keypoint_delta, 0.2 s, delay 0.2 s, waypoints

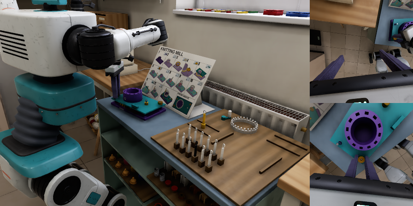R -193 458 1115, 0 100 0, -23 0 -97, 24. L -389 229 1255, 0 100 0, 79 0 -61, 128. Base. Camera 1236, 1 41 91, 100 -1 0

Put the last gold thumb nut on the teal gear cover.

R500499500515501501485501498 L501500500 B500500500
